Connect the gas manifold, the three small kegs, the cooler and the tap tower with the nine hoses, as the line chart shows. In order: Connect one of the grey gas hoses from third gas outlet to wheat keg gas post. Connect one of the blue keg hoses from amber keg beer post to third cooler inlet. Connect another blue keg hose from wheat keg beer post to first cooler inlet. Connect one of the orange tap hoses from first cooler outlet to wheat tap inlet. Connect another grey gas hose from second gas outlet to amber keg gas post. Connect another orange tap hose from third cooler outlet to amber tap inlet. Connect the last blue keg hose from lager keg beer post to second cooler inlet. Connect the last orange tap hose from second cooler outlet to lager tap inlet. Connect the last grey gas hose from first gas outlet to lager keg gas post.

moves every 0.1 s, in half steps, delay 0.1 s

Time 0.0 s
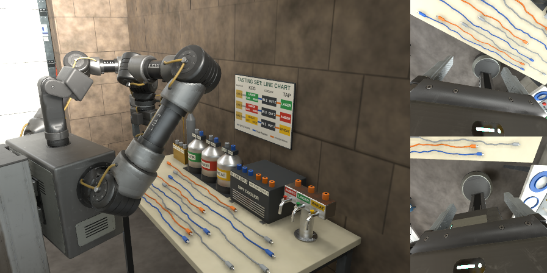C517 R447585511500600500574500433110e491517463 L420594626500600500574500433110e365526593

hold
R500496500 L500496500
R500486500e500486500 L500486500e500486500
R500472500e500472500 L500472500e500472500
R498460499e500460500 L501458498e500458500
R498450499e497454497 L499448497e502454496
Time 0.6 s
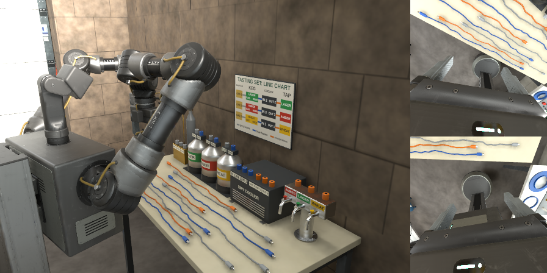C517 R448582512500600500574500433110e491514463 L420592626500600500574500433110e365523593

R500444500e495450496 L500444500e504452495
R501448498e498452499 L500450500e503454497
R501454498e500454500 L500456500e500454500
R500456500e502456501 L500458500e497454501
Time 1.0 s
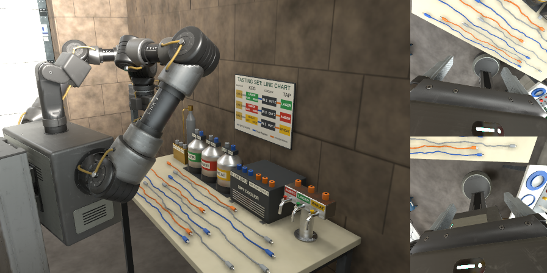C517 R447571511500600500574500433110e490502462 L420580626500600500574500433110e366511592

R500456500e500456500 L500456500e499454502
R500452500e498454499 L500452500e501454498
R500454500e498454499 L500452500e501454498
R500456500e500456500 L500454500e500456500
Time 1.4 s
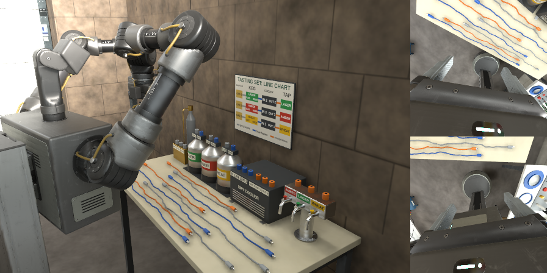C517 R448563511500600500574500433110e490496462 L420573626500600500574500433110e366504592

R500456500e500456500 L500456500e499456502
R500456500e502456501 L500458500e499456502
R500456500e502456501 L500458500e499456502
R500460500e503456503 L498458499e498456504
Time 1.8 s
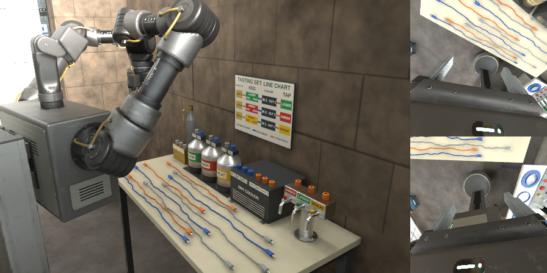C517 R448554511500600500574500433110e490487462 L420564626500600500574500433110e366496592

R500466500e507458505 L498464499e495458507
R498480499e505474504 L500478500e495472507
hold
L500500500
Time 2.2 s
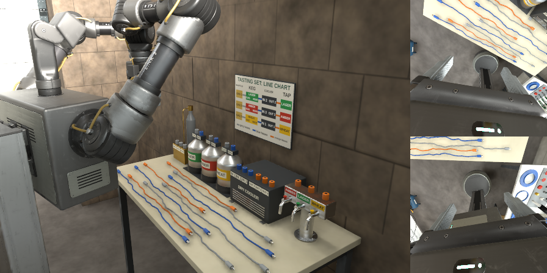C517 R447547511500600500574500433110e491479463 L420557626500600500574500433110e365488593

R502498501
hold
hold
hold
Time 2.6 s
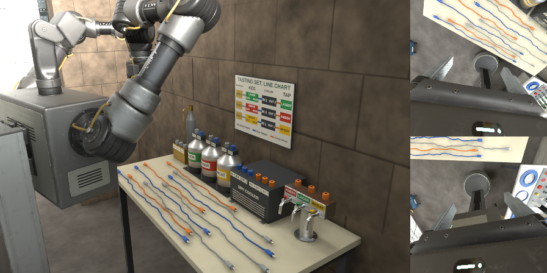C517 R448547512500600500574500433110e491479463 L420557626500600500574500433110e365488593

L500500500 B502500504
R500500500 B507500513
B513500524
L500502506 B518501533
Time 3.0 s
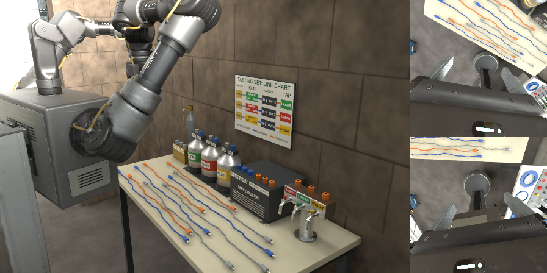C517 R448547513500600500575500434110e492479465 L418556627500600500575500434110e364488594

B523501542
R500500506 B529501551
B533502558
L499500502 B537502567
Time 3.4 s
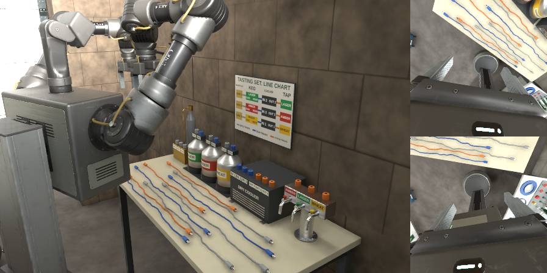C517 R448547528500600500582500443110e498479486 L406557638500600500582500443110e356488598

L497500503 B540503572
R496500505 B542503575
B544503579
B545503580
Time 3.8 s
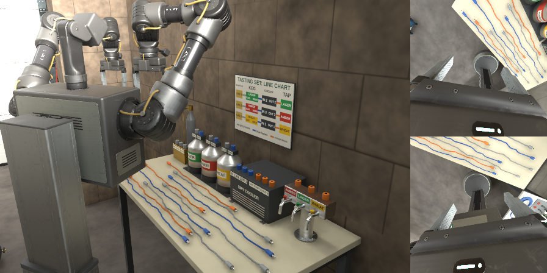C517 R445547555500600500592500462110e503479524 L381557654500600500592500462110e340488604

B546504583
B546504584
L496500498 B544504580
B543503577
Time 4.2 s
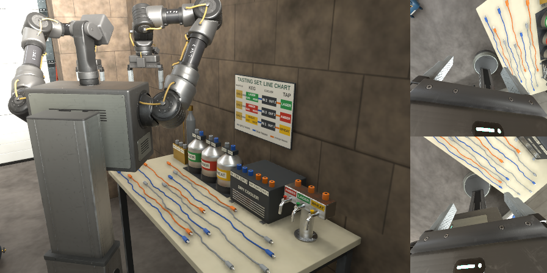C517 R435547585500600500599500485110e498479569 L348557665500600500599500485110e321488607

B541503571
B538503567
B534502562
L502498496 B531502554
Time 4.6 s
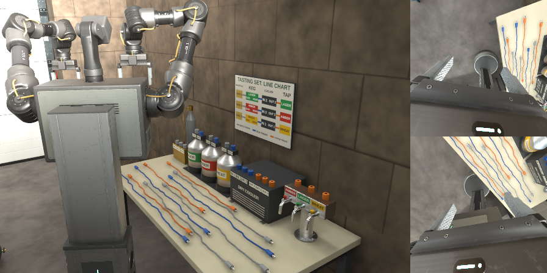C517 R419547609500600500600500507110e484479606 L317557668500600500600500507110e303488605

B526502546
L503500499 B520501537
R503498497 B515501527
R507498494 L506496496 B510501518
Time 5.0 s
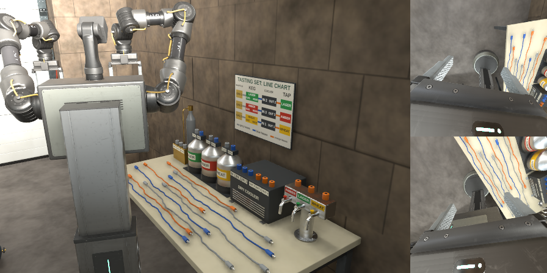C517 R406547622500600500598500521110e471479629 L297557667500600500598500521110e292488602

hold
L505496498 B501501498
B499501490
B499501480
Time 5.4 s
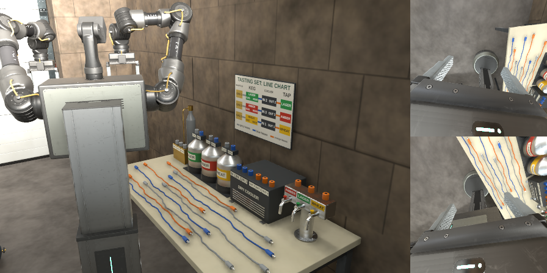C517 R404547625500600500597500523110e470479633 L294557667500600500597500523110e291488603

B498501470
R504500502 L503500503 B498501461
B497501452
B497501445
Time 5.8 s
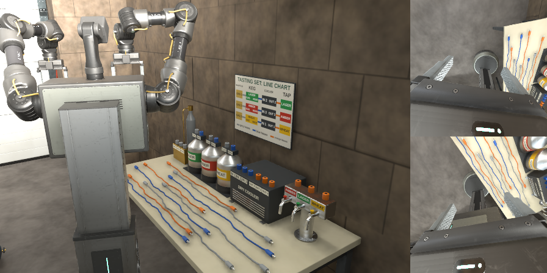C517 R410547623500600500599500515110e476479626 L304557674500600500599500515110e296488610

L505498498 B496501438
B496501432
R501500498 L503500499 B496501426
B496501422
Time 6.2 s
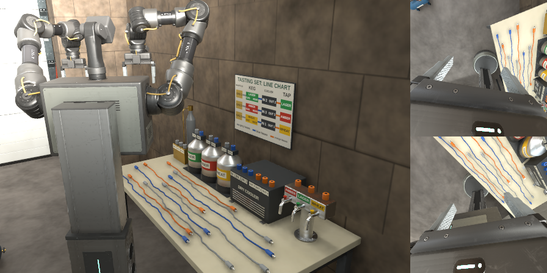C517 R425547618500600500600500497110e490479609 L329557687500600500600500498110e309488626

B496501420
B496501418
B496501415
B496501416
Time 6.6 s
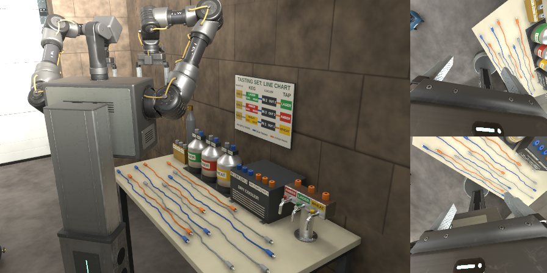C517 R441547607500600500597500474110e502479584 L365557697500600500597500474110e331488642

B496501418
B496501421
B497501424
B497502429
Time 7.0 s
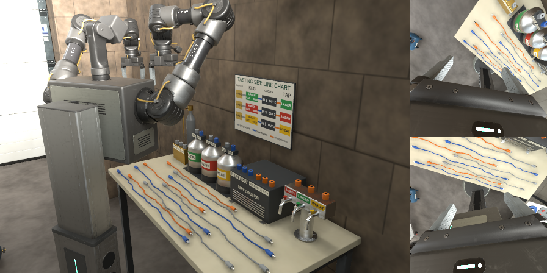C517 R455547592500600500587500451110e509479555 L403557698500600500587500452110e356488653

B497502433
B497502440
B498502449
L497500501 B499502457
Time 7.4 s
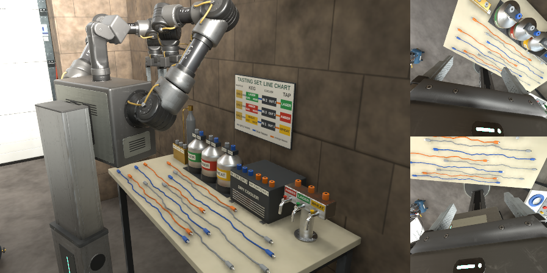C517 R463547578500600500576500435110e508479531 L433557692500600500576500435110e379488657

R497500503 L497500503 B499502463
B499502471
L497500501 B500502482
L496500500 B501502492
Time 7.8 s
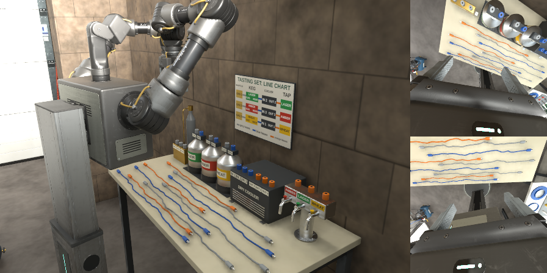C517 R467547570500600500568500427110e506479518 L449557686500600500569500427110e391488658

hold
hold
L499500502
R500500500
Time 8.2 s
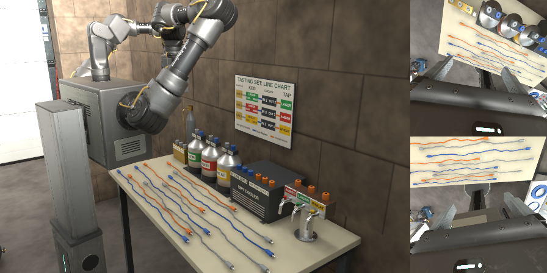C517 R467547569500600500567500426110e506479516 L450557686500600500568500426110e392488658

hold
hold
hold
hold
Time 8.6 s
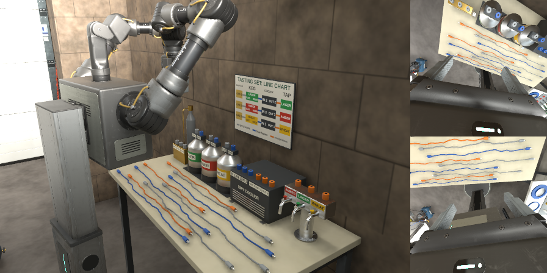C517 R467547569500600500567500426110e506479517 L451557686500600500567500426110e393488658

R500500500500546500460e488490486 L500512500499506502495 B500500500
R500500500500592500460 L501528498500512504483
R501500498500618500460 L499552497501522507500
R500500500500618500460e503502503 L499570497502530510475
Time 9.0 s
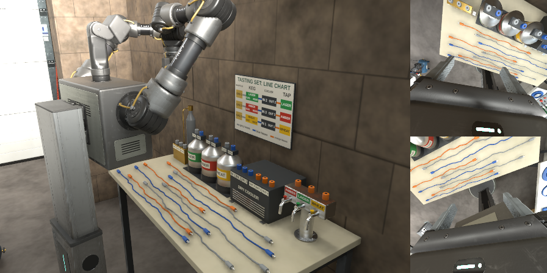C517 R467547569500600500534500406099e505478515 L451560685498600500563501423097e393489659

R502500501500620500460e493492491 L499588497501538513500
R499500502500620500460e486488486 L499592497501540513486
R500500500500620500463 L499592497501540513500
R499498497500620500500 L500590496503540514486
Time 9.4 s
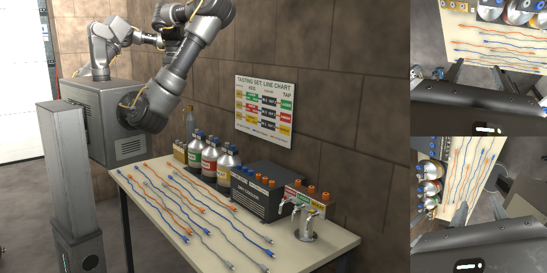C517 R467548569500600500455500411043e504477514 L450578685490599503542507409066e397494662

R501498498500620500500 L500592496503540514500
R500500500500618500500e504502502 L502592496503540514487e536550517
R500502500500620500500 L501594498501540513500e539552516
R500500500500622500500 L500594500501540513490e540556514
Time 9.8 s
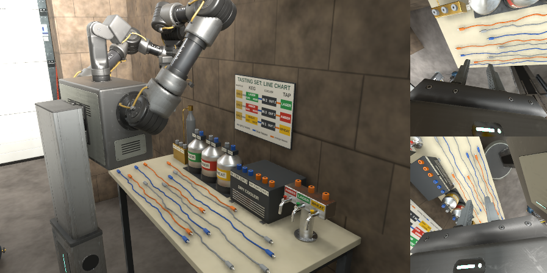C517 R467547569500600500404500472027e505478515 L450596684481598508514511402039e405503665

R500500500500620500500e502502501 L498592499503540514500e541556511
R501502498500612500500e491494490 L499594497503540514500e538568514
R509510495501580498500 L502596496503542514500e541572511
R521522491500544496500 L502598496502540512500e539576510
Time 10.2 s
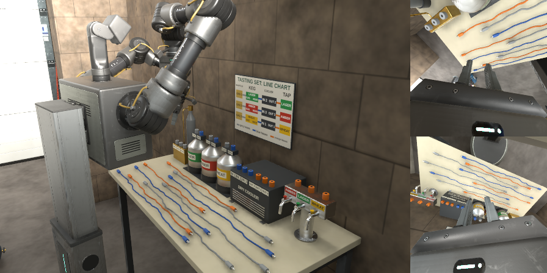C517 R467548569500600500412500548027e504478515 L450615684475596515486512402029e413515668

R541542485498528495500 L503600497502540512500e539578505
R557560478497530492500 L503602499503540514500
R567572474496536490500 L503604499503542514500e538584496
R572576472496540488500e536528498 L503602497503540514500e535586493
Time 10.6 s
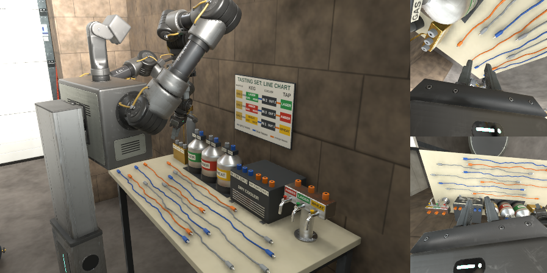C517 R476557566504600498426504567027e508480513 L451635684472593524458510410029e421530668

R573578470496540488500e524518490 L503602499501540513500e532586490
R571578471496540488500e525520493 L503602499501540513500e530592486
R569576470496540490500e528526501 L503600499504540512500e524592484
R571576471496540490500e524524504 L503600497504540512500e517600485
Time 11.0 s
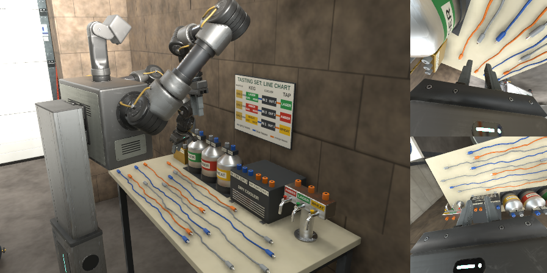C517 R490572560511599493447511584027e514485513 L451655684470590532434506425029e428548666

R573578470496540488500e525526508 L503598499502536512500e508600486
R571576469496540488500e531536513 L503588499501530509500e504590484
R569576470496540488500e541548515 L500566500502522505500e501568487
R569576470496540488500e544554514 L500544500503514503500e497548492
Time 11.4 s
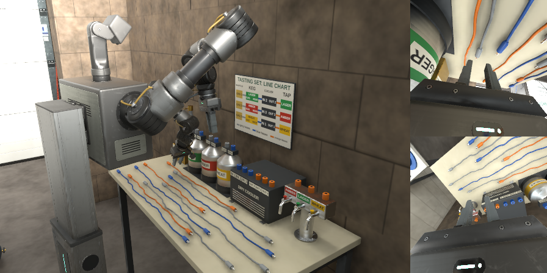C517 R504588554515598487473517595027e520491514 L452673684472587540418500442029e431567663

R569580470497538486500e544560514 L499520502e496526498
R566582471499538487500e542564513 L500508500500502500500
R564590472500540485500e542570518
R559594473500540485500e540574519 L500500500
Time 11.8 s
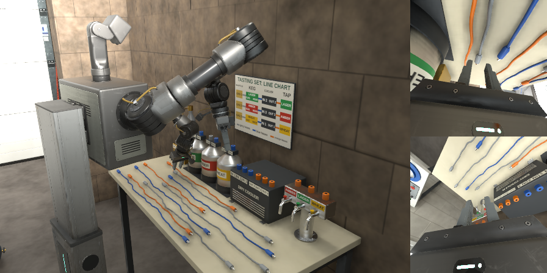C517 R518604548519596480501520598027e529503517 L452678684473587542416500446029e430574662

R555600471501538483500e536580522
R553602472501538483500
R553604472501538481500
R553604472501538481500
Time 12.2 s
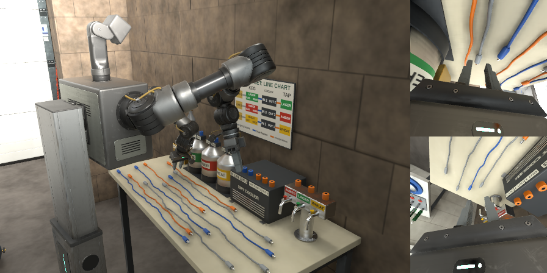C517 R529624542523594474529518594027e537519520 L452678684473587542416500446029e430573662

R551602471501538483500
R550602473501538483500
R552602474501538483500
R552604474503538482500
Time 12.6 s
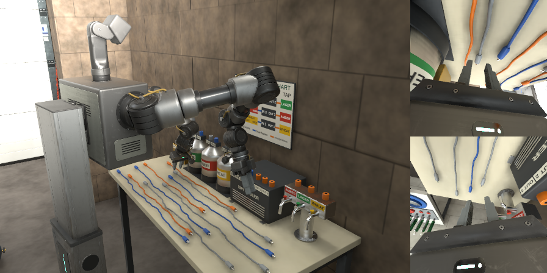C517 R539645536526591468555514582027e542537522 L452678684473587542416500446029e430573662

R550604473503538482500
R545602475502536484500
R536596482502534486500e498590504
R524588488502530486500e495590502
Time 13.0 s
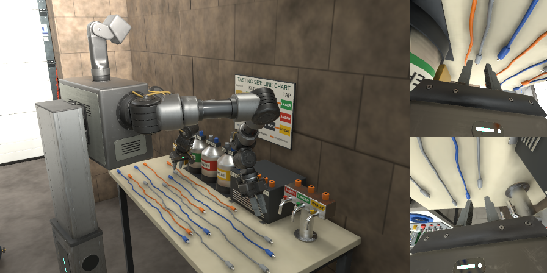C517 R549665531527588461575506566027e543554523 L452678684473587542416500446029e430573662

R513566495500522489500
R503542499500514494500
R499520502502506496500
hold
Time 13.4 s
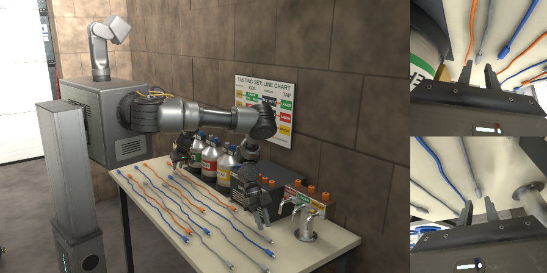C517 R551677530527587458584501554027e542569525 L452678684473587542416500446029e430573662

hold
hold
R505518493e500520485 L494516510
R511534485500498500500e498536478 L485530520e487530505
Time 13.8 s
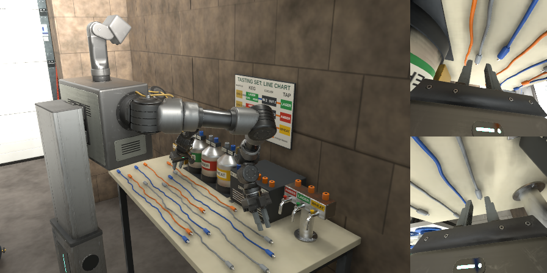C517 R551677530527587458584500554027e542569524 L452678684473587542416500446029e430573662

R514542478500496500500e497540475 L481540525500498500500e480542507
R513536484e498534478 L485536520e483538504
R508530486e498530480 L487530516e486530503
R505522489e498524484 L491520511e490522502
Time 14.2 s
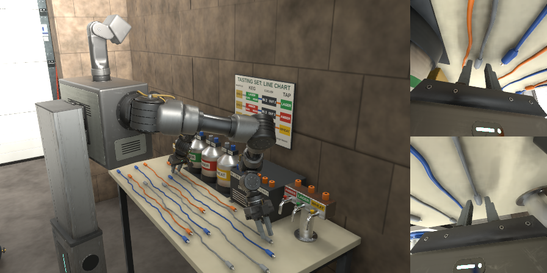C517 R553685526528587458583500556027e542576520 L449685688473587542416500445029e427580663

R502510494e498512490 L496510505500500500500e496514500
hold
hold
R500500500500500500473 L500500500500500500471
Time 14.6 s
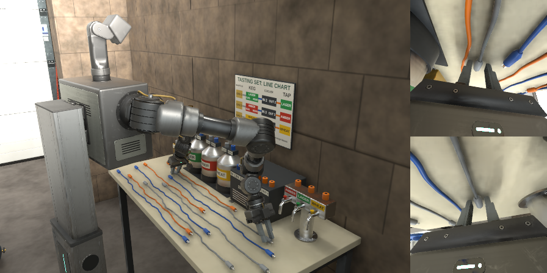C517 R554687525528587458583500556027e541579518 L448687689472587542417500445029e426583663

hold
hold
hold
hold
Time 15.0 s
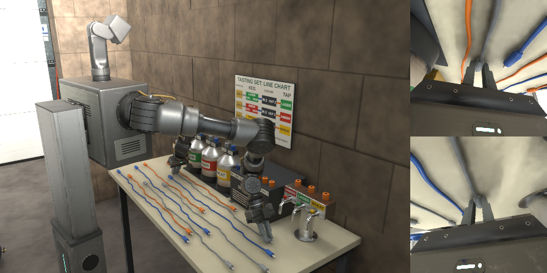C517 R554687525528587458583500556015e541579518 L448687689472587542417500445016e426583663

hold
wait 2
R499484502504502500500 L501484498500498496500
R498466506509506499500 L502466496497496492500
R493438512518510499500 L499438502492490484500
